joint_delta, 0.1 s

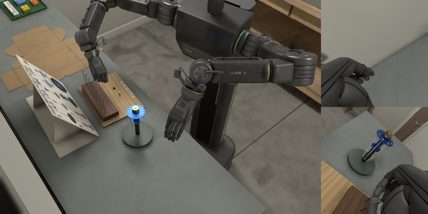R joints 109 85 -115 113 115 -58 -48, 420 -317 177, -2 -3 -100, 40 92 -3, 5, tips 14 27 91, 15 52 92, 6 36 62, -9 34 56, -18 33 50. L joints 129 43 -114 107 85 -68 64, 546 158 347, 0 0 -100, -100 0 0, 81, tips 13 10 103, 18 -89 104, 3 -90 105, -11 -90 102, -24 -88 86. Torso joints 784. Base. Camera 1070 479 1155, -52 -39 -76, -60 80 0

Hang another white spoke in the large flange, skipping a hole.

R494565507494487491490501t500499500i501499500m500500500r500500500l500500500 B500500500
